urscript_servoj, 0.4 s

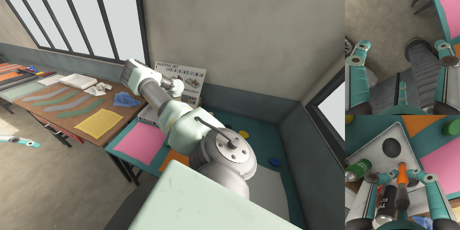R joints 100 18 119 93 62 67 19, 345 -594 108, 0 0 -100, 80 60 0, 18, tips 0 -18 146, 15 9 146, -14 8 146. L joints 107 14 -92 75 -115 119 -68, 550 46 347, 0 0 -100, 0 -100 0, 142, tips 0 82 147, 71 -41 147, -71 -41 147. Torso joints 441. Base. Head -60 42. Camera 69 -75 663, 37 -64 -67, -87 -50 0
servoj([1.7537, 0.3201, 2.0853, 1.6200, 1.0779, 1.1693, 0.3392]) # right
rq_move(222) # right
set_thumb([0.000, -0.018, 0.146]) # right
set_index([0.015, 0.009, 0.146]) # right
set_middle([-0.014, 0.008, 0.146]) # right
servoj([1.8594, 0.2451, -1.6006, 1.3099, -2.0115, 2.0683, -1.1920]) # left
rq_move(0) # left
set_thumb([0.000, 0.082, 0.147]) # left
set_index([0.071, -0.041, 0.147]) # left
set_middle([-0.071, -0.041, 0.147]) # left
set_torso([0.441])
set_base([0.000, 0.000, 0.0000])
set_head([-1.0471, 0.7321])

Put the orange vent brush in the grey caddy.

servoj([1.7380, 0.3252, 2.0949, 1.6109, 1.0919, 1.1639, 0.3384]) # right
rq_move(249) # right
set_thumb([0.000, 0.005, 0.133]) # right
set_index([-0.014, -0.008, 0.125]) # right
set_middle([0.014, -0.007, 0.126]) # right
set_base([0.000, 0.000, 0.0001])
